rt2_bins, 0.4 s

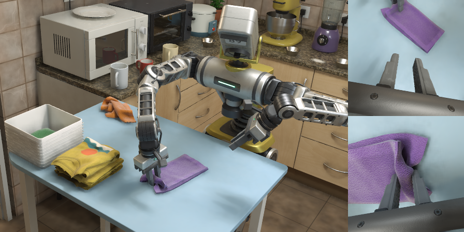R 524 -5 16, -20 3 -98, 97 -14 -21, 21. L 383 205 183, 24 -60 -76, -93 -37 0, 26. Base. Camera 1507 774 906, -72 -52 -46, -61 79 6

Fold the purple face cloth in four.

0 128 128 128 129 128 129 230 128 128 128 128 128 128 196 128 128 128
